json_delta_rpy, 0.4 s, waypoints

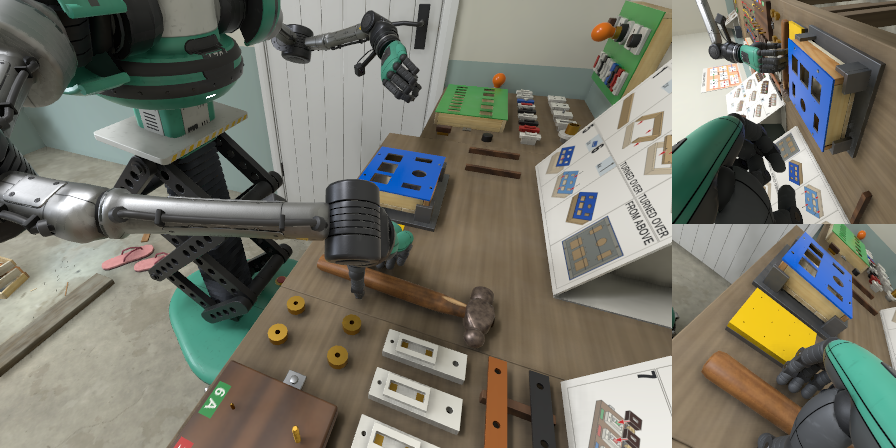R 511 -204 818, -1 5 -100, 1 100 5, 50, tips 15 14 124, 21 79 126, 4 79 126, -12 79 121, -27 82 109. L 481 237 950, 82 -7 -57, 9 100 0, 5, tips 18 -32 106, 18 -62 108, 7 -43 74, -10 -40 66, -22 -39 59. Base. Camera 604 -530 1185, -31 72 -62, 92 39 -2

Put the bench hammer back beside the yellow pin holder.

{"right": {"position": {"x": 0.6, "y": -0.3, "z": 43.2}, "thumb": {"thumb_x": 0.6, "thumb_y": -0.1, "thumb_z": -0.1}, "index": {"index_x": 0.0, "index_y": 0.1, "index_z": 0.0}, "middle": {"middle_x": 0.0, "middle_y": 0.1, "middle_z": 0.0}, "ring": {"ring_x": 0.0, "ring_y": 0.2, "ring_z": 0.0}, "little": {"little_x": 0.1, "little_y": 0.1, "little_z": 0.0}}, "left": {"position": {"x": 0.0, "y": 0.0, "z": -0.1}, "thumb": {"thumb_x": -0.1, "thumb_y": 0.1, "thumb_z": 0.0}, "index": {"index_x": 0.0, "index_y": 0.1, "index_z": 0.0}, "middle": {"middle_x": 0.0, "middle_y": 0.0, "middle_z": 0.1}, "ring": {"ring_x": -0.1, "ring_y": -0.1, "ring_z": -0.1}, "little": {"little_x": 0.4, "little_y": 0.1, "little_z": -0.3}}, "base": {"forward": 0.0, "left": -0.1, "turn_left": 0.0}}
